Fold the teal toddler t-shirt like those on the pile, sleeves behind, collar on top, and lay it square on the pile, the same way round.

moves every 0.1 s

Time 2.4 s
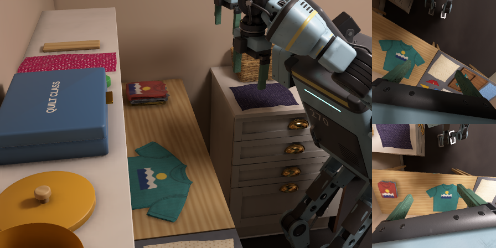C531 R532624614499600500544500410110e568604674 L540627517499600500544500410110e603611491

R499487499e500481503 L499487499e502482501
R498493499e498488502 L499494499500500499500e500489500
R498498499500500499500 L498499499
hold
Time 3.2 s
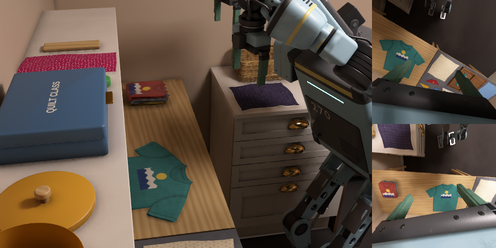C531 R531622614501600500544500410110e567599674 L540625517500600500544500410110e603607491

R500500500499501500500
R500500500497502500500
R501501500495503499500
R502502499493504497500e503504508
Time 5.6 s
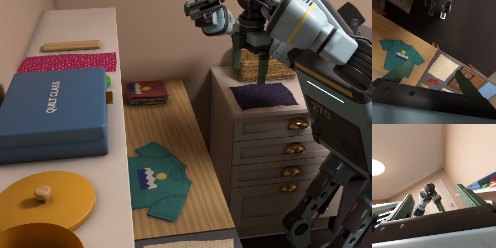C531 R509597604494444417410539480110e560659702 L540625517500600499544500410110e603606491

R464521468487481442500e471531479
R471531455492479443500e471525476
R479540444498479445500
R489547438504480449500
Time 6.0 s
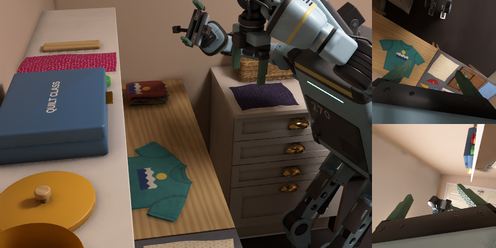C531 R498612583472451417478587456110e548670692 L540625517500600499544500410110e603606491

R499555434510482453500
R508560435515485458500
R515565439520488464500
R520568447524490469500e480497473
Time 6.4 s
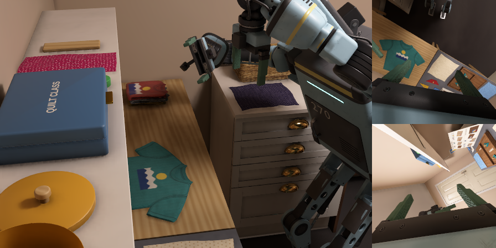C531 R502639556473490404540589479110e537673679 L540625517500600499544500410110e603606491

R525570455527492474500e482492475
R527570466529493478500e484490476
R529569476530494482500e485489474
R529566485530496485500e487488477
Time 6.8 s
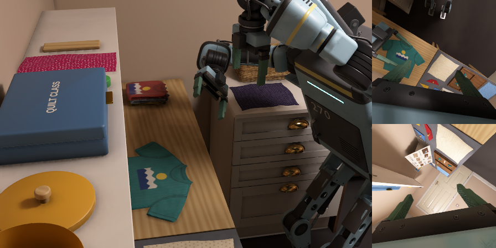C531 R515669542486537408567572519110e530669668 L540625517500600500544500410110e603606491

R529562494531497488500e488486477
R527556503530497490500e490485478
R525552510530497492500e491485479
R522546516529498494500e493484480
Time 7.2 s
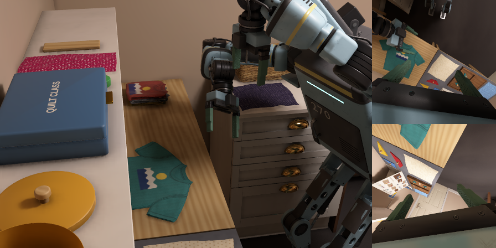C531 R526693544498574433574546549110e525663658 L540625517500600499544500410110e603607491

R519540520528499496500e494485481
R515534523526499497500e495484483
R512529525524499498500e496485484
R510522526522500500500e497487486
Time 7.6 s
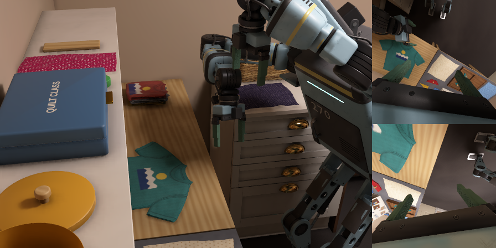C531 R532706554502594465575522563110e523657651 L540625517500600500544500410110e603606491

R508517525520500500500e498487486
R505513523518500500500e498490490
R503510521515500501500e499491490
R502508518513500501500e499493493
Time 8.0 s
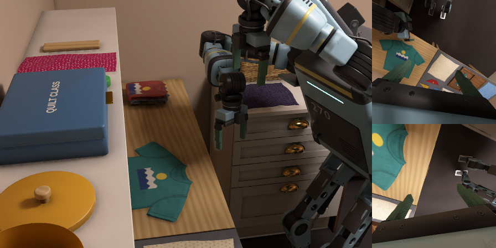C531 R535712564501599489575506566110e523653646 L540625517500600500544500410110e603607491

R502504515511500501500e500491492
R501503511508500501500
R500502507505500501500
R500502504
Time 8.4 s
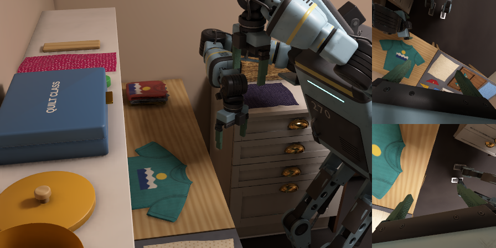C531 R535713568500600500575500566110e523650644 L540625517500600500544500410110e603606491

R500500501501500500500
hold
hold
L500501500
L499504499500502500500
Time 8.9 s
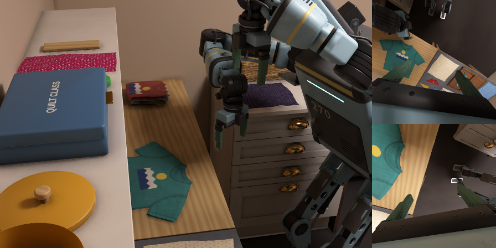C531 R535713569500600500575500566110e523650644 L540625517500600499544500410110e603606491

L497510498499505500500
R500500500 L495517496498508499500
L494526495497513499500
L493534494497517499500
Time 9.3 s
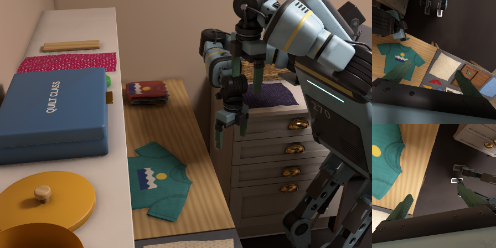C531 R535713569500600500575500566110e523650644 L538632516500600497532497405110e601609488

L494541493497521499500e496516484
L495547493497524498500e497519482
L497553494497527498500e496523480
L500557496497530498500e496525479
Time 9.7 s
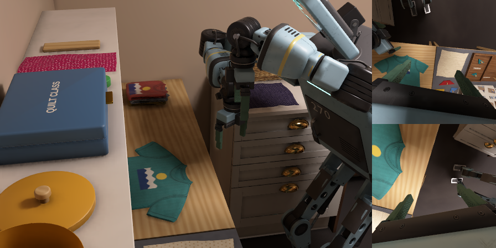C531 R535713569500600500575500566110e522650644 L536652513501600492497492400110e600618480

L504561497498533497500e497528478
L508561500499534497500e499529478
L513561503500535497500e500529479
L517559506501535497500e501530480
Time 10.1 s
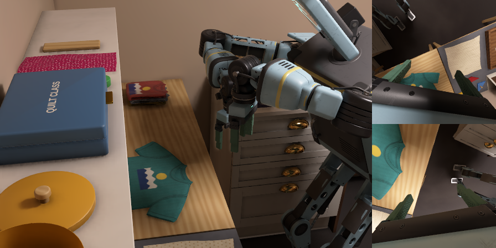C531 R535713569500600500575500566110e522651644 L539679513501599489449491415110e599630470

L521554508503534497500e503529481
L524551510503533497500e504528482
L525544511504531498500e505525485
L524537511504527499500e506523486
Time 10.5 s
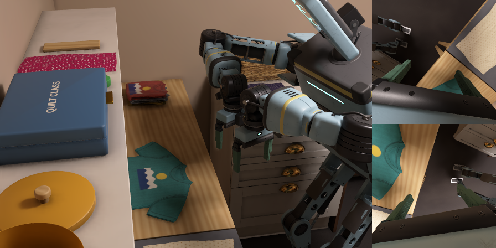C531 R535713569500600500575500566110e522651644 L549701517500600494414497449110e601642463

L523531510504523499500e505518490
L520524510504519499500
L516517508503514499500
L511511505502509499500
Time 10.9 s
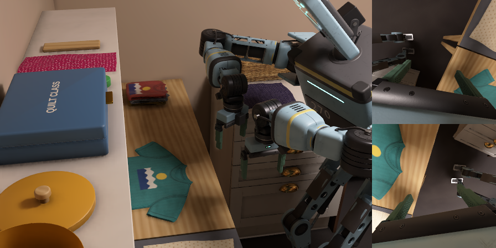C531 R535713569500600500575500566110e522650644 L557712521500600499403500476110e603649459

L505505502501505500500
hold
hold
hold
B503499497
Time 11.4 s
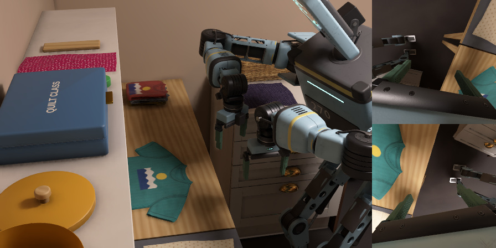C531 R535713569500600500575500566110e522650644 L559713521500600500402500481110e603650459

B513497488
B527493476
B540489465
L495502500 B550486456
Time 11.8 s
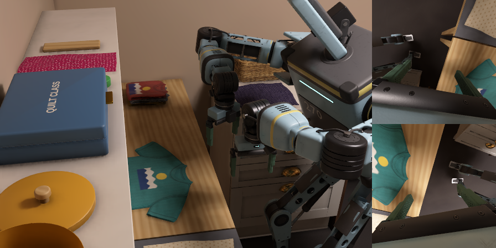C531 R525712574500600500579500561110e516650650 L545713525499600500401499487110e585650460

B556484451
B559483448
B556483450
B550485455
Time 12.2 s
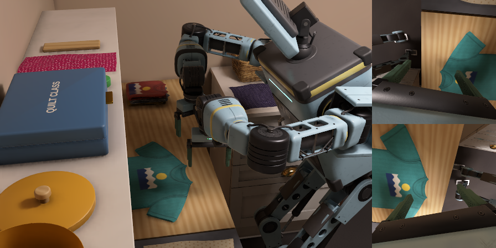C531 R499713588500600500587500549110e503650665 L512713537500600500400500502110e542650467

B541488463
B529492474
B514496487
hold
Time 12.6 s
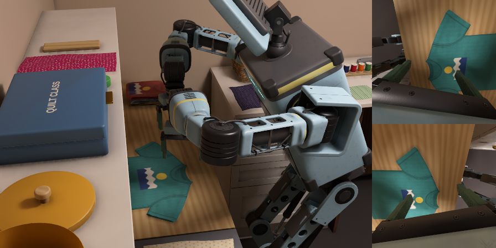C531 R486713598501600500591500542110e496650674 L494713546500600500401500510110e519650473

hold
hold
hold
hold
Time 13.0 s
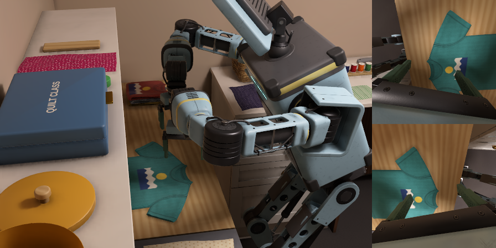C531 R487713598500600500591500542110e497650674 L496713546500600500401500510110e520650473

hold
hold
R499512497500498500460 L501512498500501500460
R497524495500495500460 L501524497500503500460
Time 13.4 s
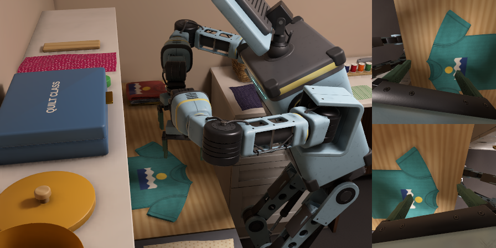C531 R487715598500600500590500543103e496651673 L496714546500600500401500511105e520651473

R496529494500494500460 L501530496500504500460
R496528493500495500460 L500529496500504500460
R497529494500495500464 L501529496500503500462
R497528494499495500500 L501529496500503500500e501513497
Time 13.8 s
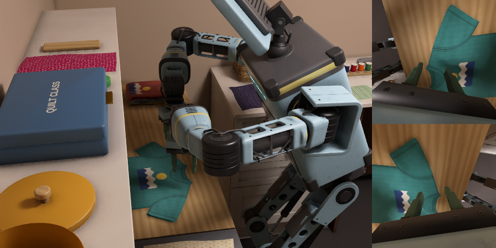C531 R485727595500600500587500550045e494658670 L496727544500600500401500516047e520658472

R497528494500494500500 L501529496500503500500e500512500
R497527494500495500500 L501527496500503500500
R498521496500497500500e498508494 L501521498
R499515499 L501516499
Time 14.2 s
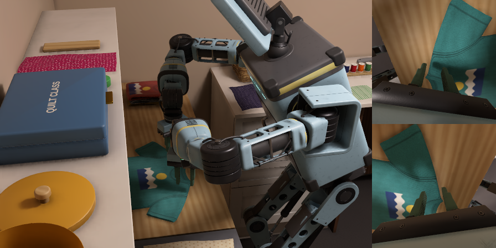C531 R484739593500600500583499556038e493664666 L496739543500600500402500520038e520664472

R500512500 L500512500
R501513500 L500513500
R500512499 L500512500
R500511500 L500511500
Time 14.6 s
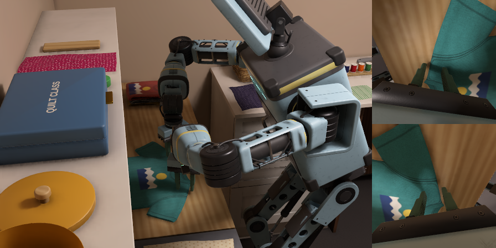C531 R484744593500600501583499556038e493667666 L496744543500600500402500520038e520667472

R500507500 L500507500
hold
hold
hold
R500502500 L500502500
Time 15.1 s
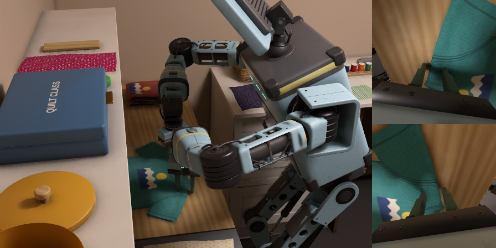C531 R484746593500600501583500556038e493668665 L496746543500600500402500520038e520668473

R499503500 L500503500
R500504500 L500504500
R500504500 L500504500
R500505500 L500505500
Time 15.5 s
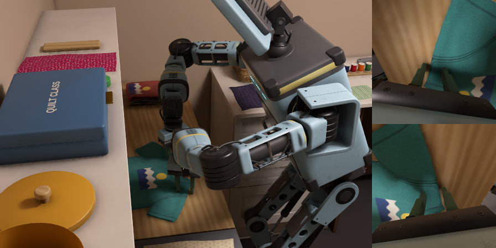C531 R484747593500600501583500556038e493668665 L496747543500600500402500520038e520669473

R500505500 L500506500
hold
hold
hold
hold
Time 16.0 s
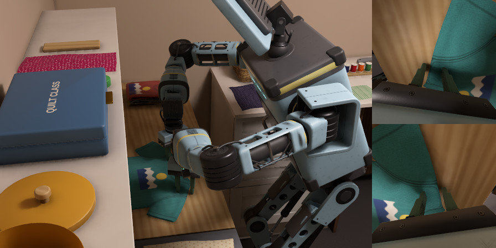C531 R484748593500600501583500556038e493669665 L496747543499600500402499520038e520669473

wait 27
R499502500 L500504499
R499504500 L500502499
hold
L500502500
R500503500500500500500
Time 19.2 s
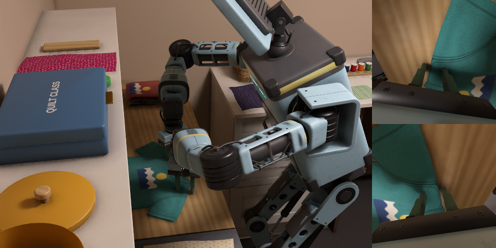C531 R484749593500600500583500556038e493669665 L496747543499600500402499520038e520669473

hold
R500503501500500500492 L500502500500500499492
hold
R500503500500500499492 L501502500500500500492
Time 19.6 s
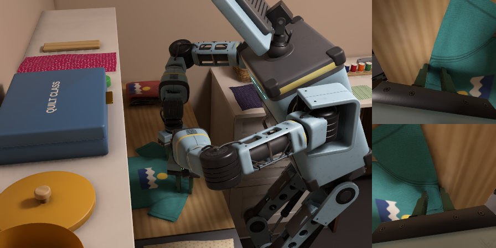C531 R484749593499600500583501556030e493669665 L496747543500600500402500520030e520669473

hold
R501503501500500499492 L501502499500500499492
hold
R501503501501500499493 L501502499500500499494
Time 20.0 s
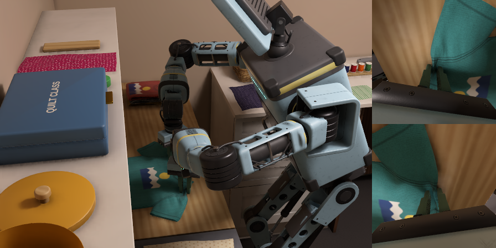C531 R484749593499600499583501556017e493669665 L496747543500600501402499520015e520669473

hold
R501503501501500499496 L501502499499500500497
hold
R501503502500500500497 L500502499499500499497
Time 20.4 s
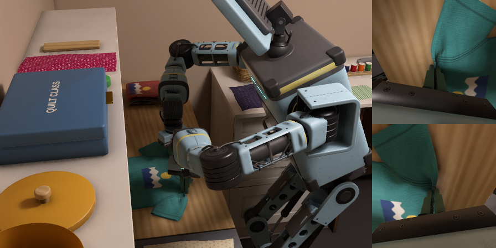C531 R484749593500600500583500556005e493669665 L496747543499600500402499520003e520669473

L500502499500500499500
hold
R500503501
hold
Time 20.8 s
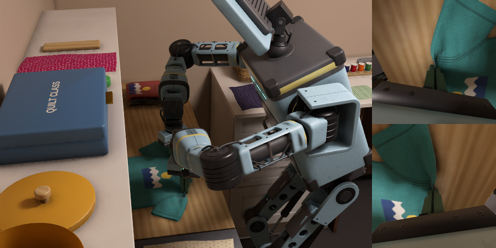C531 R484749593499600499583501556002e493669665 L496747543500600501402500520002e520669473

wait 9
R501498501500502499500 L501498499501500500500
R501492502499503499500 L502493499502499500500
R501486501497504499500 L502488500503498500500
R502484501496504499500e502489508 L503486500503498500500
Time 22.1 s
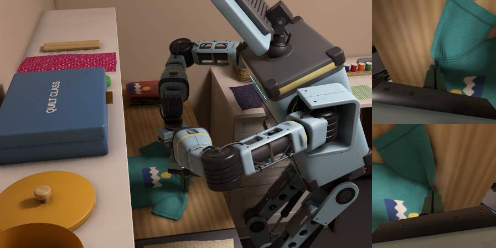C531 R484745593500600497585501553002e494668667 L497744543499600503402499518002e521668471

R503483501497504499500e502490508 L503485500503498500500
R504481501497504499500e504492510 L502484501504498501500e504490492
R504480501496504499500 L503483501504498501500
R504479501495504499500 L504482500504498500500
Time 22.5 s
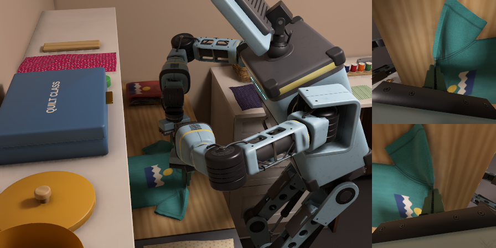C531 R486737593501600492588503548002e495664672 L498737543498600509401497515002e523664467

R505479501496504500500 L504481500504497501500
R506478500496504501500 L504479500504497502500
R507478500495504501500 L505478501504497503500
R507477501495504501500 L505476501504496503500
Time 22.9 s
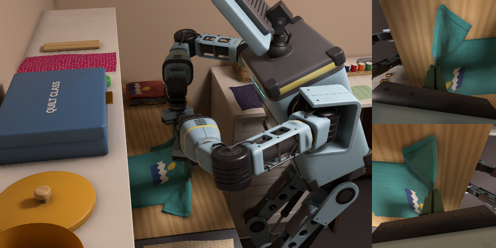C531 R488728593499599484590507542002e498661677 L500728543495599515401493511002e526661462

R509476501495504501500 L506476500504496503500
R510475500495504501500e507488512 L506475500505496502500
R511475500495504501500e507487511 L506475500505496502500
R511475500495504501500 L507474501505496503500
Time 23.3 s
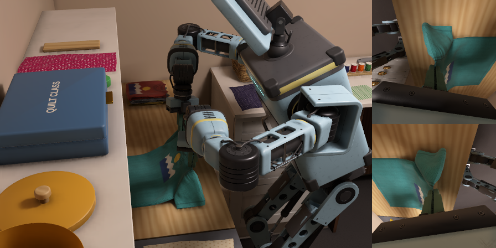C531 R492717593496597477593512536002e501656682 L502717543490597521401489504002e530657458

R511475501495504501500 L508474501505496503500e510487490
R512474501495504501500 L508472501505496503500
R512474501495503501500 L508473500504496503500
R511474501495503501500 L508473500504496503500
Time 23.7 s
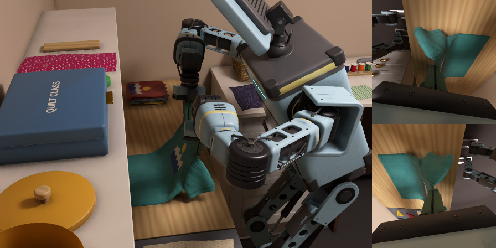C531 R497705593493595470594516529002e504653687 L506706544483595527401484497002e534652454

R511474501496503500500 L508473501504497501500
R511475502496502500500 L509474502503498500500
R511475502497502500500 L510474502503498500500
R511475502497502499500e507486506 L511474502503498501500
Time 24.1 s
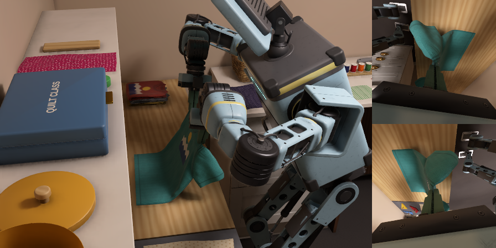C531 R502694594491593464595518525002e507649690 L510694544481593531402482493002e537647452

R511475502497502499500e505490505 L511474502503498501500e508485496
R511475502497502499500e503497503 L511474502503498500500e508485497
R511475502497501499500e508487505 L511474503503499500500e508487496
R510476502497501499500 L511476503503499500500
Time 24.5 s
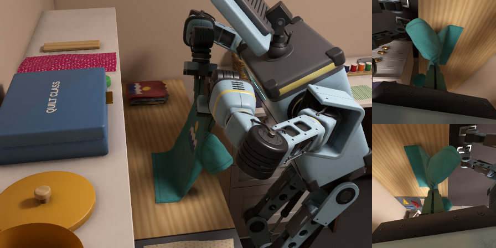C531 R507683595492591460596518522002e510644692 L515683545479591535402482489002e541641450

R510476502497502500500 L511476502503498500500
R510478502498502500500 L511477502503498500500
R509478501498501500500 L510477502503499500500
R509479501498501499500 L509478501503499500500
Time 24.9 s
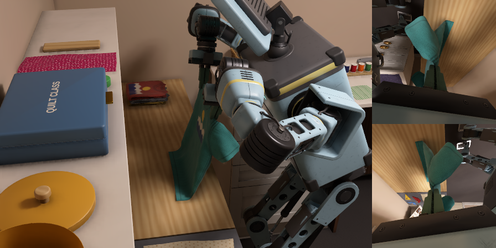C531 R511673595491590457596519519002e513639694 L519673546478590538403482487002e543637450

R509480502498501499500 L508479501
R508481502 L508480502501499500500
R507481501 L508481502
R507482501500501499500 L507482501e506487500
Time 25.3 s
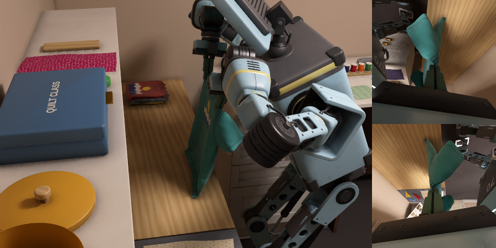C531 R515664596492589455597518518002e515636694 L523664547478589540403482485002e545633450

R507484501 L506483501501500500500e506489500
R507485501499501500500 L506485501501499500500
R506486501 L506486501
R505488501e504492500 L505488501
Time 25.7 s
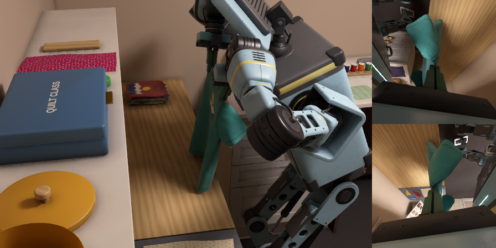C531 R518657596491589454597518516002e516633694 L526657547477589540403482484002e547628451

L503493501501500500500
R501498500
hold
hold
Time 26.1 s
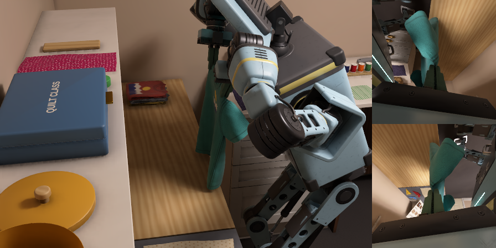C531 R518655596491589454597518516002e517631694 L527655547477588541403482484002e547628451

hold
hold
hold
hold
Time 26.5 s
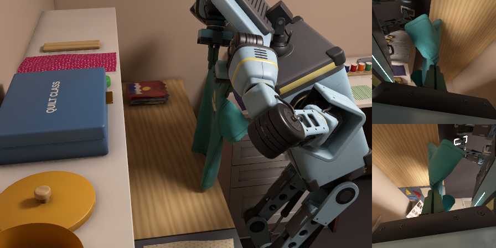C531 R518655596491589454597518516002e517631694 L527655547477588541403483484002e547628451

hold
hold
hold
hold
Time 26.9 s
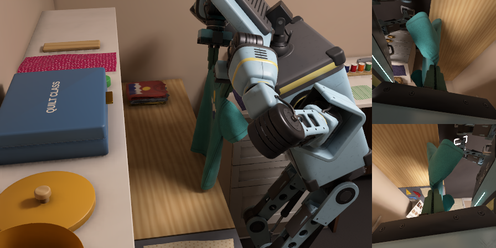C531 R518655596491589454597518516002e517631694 L527655547477588541403483484002e547628451

hold
hold
hold
hold
